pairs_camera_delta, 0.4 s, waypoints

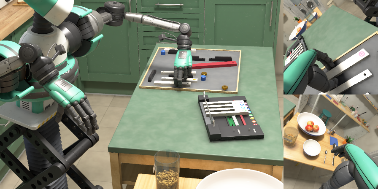R -178 76 1275, 5 89 46, 89 17 -42, 96, tips 15 -12 123, 21 106 124, 4 106 125, -13 107 122, -28 104 102. L 162 -56 2033, 5 89 46, 20 -46 87, 32, tips 15 -23 125, 23 -70 125, 6 -71 126, -10 -40 66, -21 -39 60. Base. Camera 915, -4 -89 -46

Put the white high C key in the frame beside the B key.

R: position x=-1 y=+0 z=+0 rotation rx=+0.0 ry=+0.3 rz=+0.5 thumb thumb_x=+0 thumb_y=+0 thumb_z=+0 | L: position x=+0 y=+1 z=+0 rotation rx=+0.0 ry=+0.0 rz=-0.1 grip=-10 thumb thumb_x=+0 thumb_y=-6 thumb_z=+0 index index_x=+0 index_y=+4 index_z=+0 middle middle_x=+0 middle_y=+6 middle_z=+0 ring ring_x=+0 ring_y=+0 ring_z=+0 little little_x=+0 little_y=-1 little_z=-2 | base forward=+0 left=+0 turn_left=+0.0
